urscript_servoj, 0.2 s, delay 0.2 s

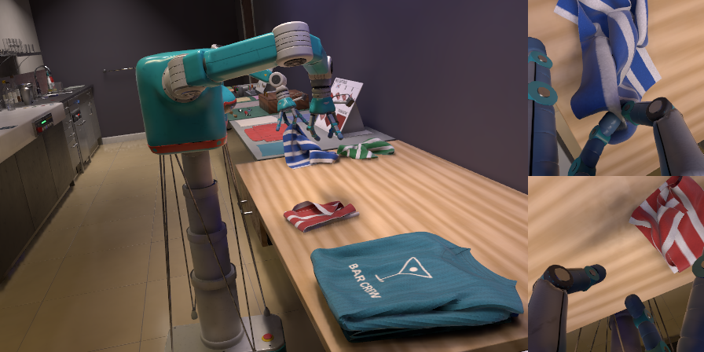R joints 93 49 -92 105 -82 72 51, 431 -146 1024, -1 1 -100, -93 -37 1, 30, tips 0 -22 123, 95 0 110, 0 21 123, -95 0 110. L joints 41 94 -63 108 -75 47 -42, 397 428 953, 19 -32 -93, 49 -79 38, 0, tips 0 8 121, 81 0 120, 0 -3 118, -84 0 118. Torso joints 531. Base. Camera 176 -1625 1357, 3 96 -29, 99 -7 -11
servoj([1.6300, 0.8477, -1.6113, 1.8302, -1.4271, 1.2506, 0.8867]) # right
rq_move(195) # right
set_thumb([0.000, -0.022, 0.123]) # right
set_index([0.095, 0.000, 0.110]) # right
set_middle([0.000, 0.021, 0.123]) # right
set_ring([-0.095, 0.000, 0.110]) # right
servoj([0.7130, 1.6319, -1.1072, 1.8878, -1.3040, 0.8195, -0.7260]) # left
rq_move(255) # left
set_thumb([0.000, 0.008, 0.121]) # left
set_index([0.081, 0.000, 0.120]) # left
set_middle([0.000, -0.003, 0.118]) # left
set_ring([-0.084, 0.000, 0.118]) # left
set_torso([0.531])
set_base([0.000, 0.000, 0.0000])

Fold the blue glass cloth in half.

servoj([1.6290, 0.8566, -1.6076, 1.8367, -1.4252, 1.2449, 0.8877]) # right
set_thumb([0.000, -0.021, 0.123]) # right
set_index([0.097, 0.000, 0.108]) # right
set_middle([0.000, 0.022, 0.123]) # right
set_ring([-0.097, 0.000, 0.108]) # right
servoj([0.7233, 1.6390, -1.1048, 1.8991, -1.3082, 0.8302, -0.7116]) # left
set_thumb([0.000, -0.015, 0.102]) # left
set_index([0.085, 0.000, 0.117]) # left
set_middle([0.000, 0.025, 0.092]) # left
set_ring([-0.085, 0.000, 0.118]) # left
set_base([0.000, 0.000, 0.0001])
